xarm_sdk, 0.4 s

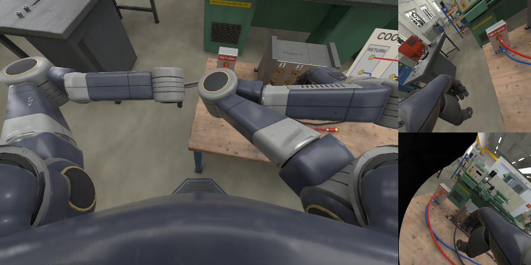R 379 -302 1152, 21 0 -98, 98 -1 21, 26, tips 15 27 124, 21 67 125, 4 68 126, -12 68 121, -28 70 109. L 427 73 1063, 0 0 -100, -98 -21 0, 25, tips 15 -27 124, 21 -67 125, 5 -67 125, -12 -68 121, -27 -70 109. Base. Head 0 66. Camera 92 -2 1520, 41 0 -91, 0 -100 0
right.set_servo_cartesian([379.4, -301.7, 1151.7, 167.9, -0.2, 89.6])
right.set_gripper_position(228)
right.move_thumb(15.2, 26.5, 124.3)
right.move_index(20.9, 67.1, 125.4)
right.move_middle(4.1, 67.6, 125.6)
right.move_ring(-12.1, 68.0, 121.4)
right.move_little(-27.8, 69.6, 109.4)
left.set_servo_cartesian([426.5, 72.7, 1062.6, 180.0, 0.2, -78.1])
left.set_gripper_position(225)
left.move_thumb(14.7, -26.7, 124.1)
left.move_index(21.0, -67.4, 125.4)
left.move_middle(4.6, -66.9, 125.0)
left.move_ring(-12.3, -67.9, 121.3)
left.move_little(-27.3, -69.7, 108.8)
base.move(0.0, 0.0, 0.0)
head.move(0.0, 65.9)

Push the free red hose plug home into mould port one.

right.set_servo_cartesian([380.5, -302.8, 1151.0, 168.0, -0.1, 89.6])
right.set_gripper_position(232)
right.move_thumb(15.2, 26.6, 124.9)
right.move_index(20.9, 67.1, 125.8)
right.move_ring(-12.1, 68.1, 121.4)
right.move_little(-27.8, 69.0, 109.4)
left.set_servo_cartesian([427.5, 71.3, 1062.3, 179.9, 0.2, -78.1])
left.set_gripper_position(226)
left.move_thumb(14.7, -26.6, 124.2)
left.move_index(20.9, -67.5, 125.4)
left.move_ring(-12.8, -67.5, 121.4)
left.move_little(-27.1, -69.0, 109.6)
base.move(-21.2, -55.1, -2.1)
head.move(0.0, 65.8)
